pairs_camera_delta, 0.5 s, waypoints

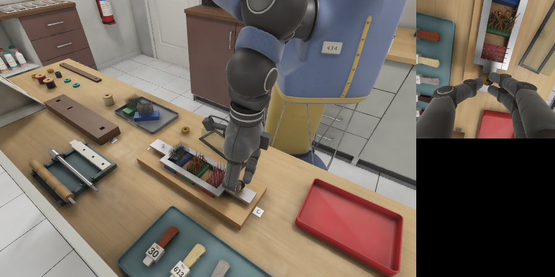R 71 95 528, 2 75 66, 47 -59 66, 9, tips 0 -16 177, 15 16 178, -15 15 179. Base. Camera 512, -1 -75 -66

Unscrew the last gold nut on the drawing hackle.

position x=-4 y=-2 z=+4 rotation rx=+1.2 ry=+41.6 rz=+36.7 grip=-1 thumb thumb_x=+0 thumb_y=+0 thumb_z=+0 index index_x=+0 index_y=+0 index_z=+0 middle middle_x=+0 middle_y=+0 middle_z=+0 | base forward=+0 left=+0 turn_left=+0.0
